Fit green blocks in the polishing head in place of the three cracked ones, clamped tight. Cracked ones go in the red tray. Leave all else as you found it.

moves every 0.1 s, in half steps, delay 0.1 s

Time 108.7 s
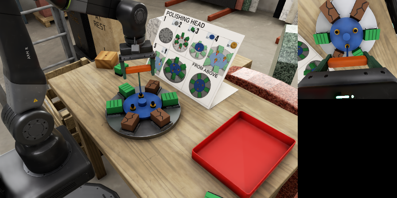C540 R483623431500600499407500462095e418514389

R497502500502382501500
R497502500501380498500
R497502500500380500500
R500502500502382501500
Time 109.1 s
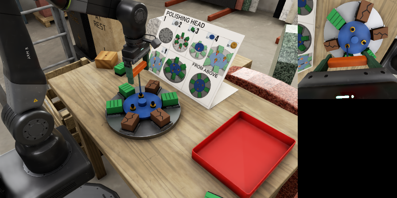C540 R483623431500600500460500408095e418514389

R500502500500382503500
R498500499500388500500
R497492500500430500500
R498486499500482500500
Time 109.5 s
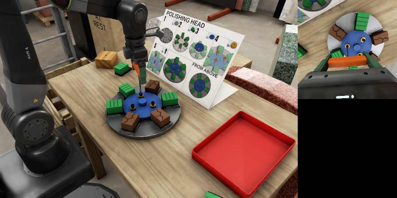C540 R483623431500600500549500413095e417514389

R498484499502544501500
R498486499500590500500
R500492500500610500500
R500496500500614500500
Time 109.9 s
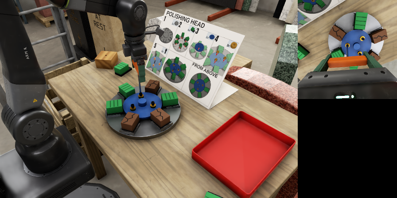C540 R483620431500600500521500402095e417513388

R498498499500614500500
R498498499500612500500
R498500499500614500500
R500500500500614500500
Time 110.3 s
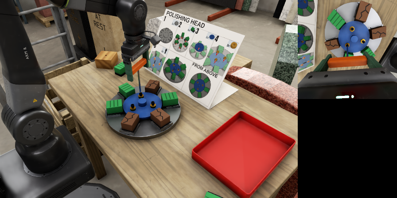C540 R483620431500600500440500420095e416513388

R500498500500614500500
R498498499500614500500
R498498499500614500500
R498500499500614500500
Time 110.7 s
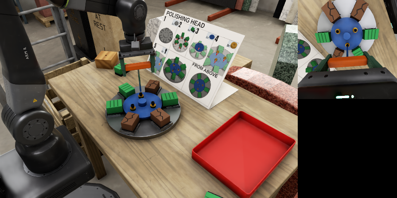C540 R483620431500600501400500494095e416513388

R498500499499614502500
R498498499500614500500
R500498500500614500500
R498498499500614500500
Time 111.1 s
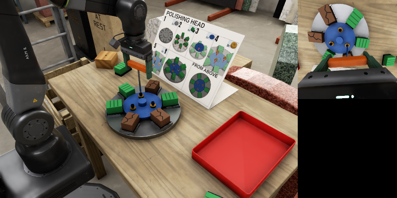C540 R483620431500600500430500572095e416513388

R498500499500614500500
R498500499500614500500
R500498500500614500500
R500498500500614500500
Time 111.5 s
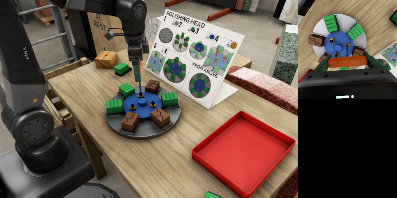C540 R483620431500600500509500600095e416513388

R498500499500614500500
R498500499501614498500
R498500499501614498500
R498502499500610500500
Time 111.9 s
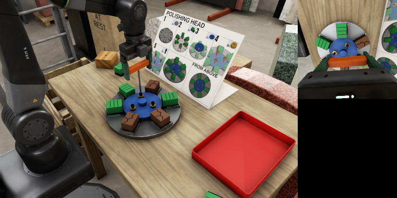C540 R483620431500600500581500558095e416513388

R500506500500582500500
R500508500500550500500
R498510499500524500500
R498512499
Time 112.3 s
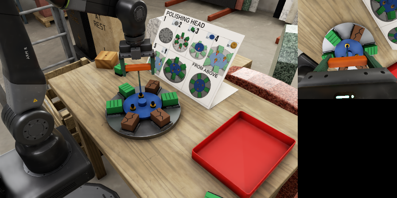C540 R483621431500600500600500500095e417514389

R498508499
R498502499500500500500
hold
hold
R500502500500452500500
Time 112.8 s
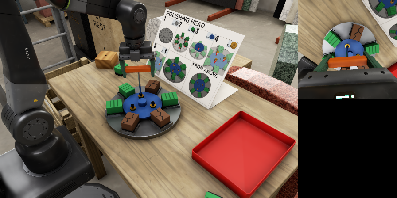C540 R483623431500600500600500497095e417514389

R500502500500402500500
R500502500500384500500
R498502499500382500500
R500502500500380500500
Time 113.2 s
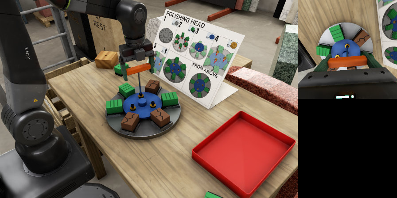C540 R483623431500600500580500560095e417514389

R500502500500380500500
R500502500500380500500
R500502500500380500500
R500502500500382500500
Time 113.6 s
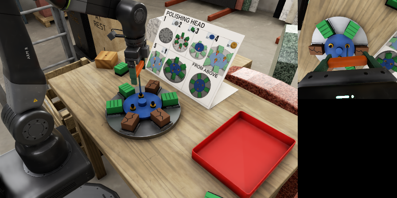C540 R483623431500600500504500600095e418514389

R500502500500382500500
R500502500501380498500
R500502500501380498500
R500502500500382500500
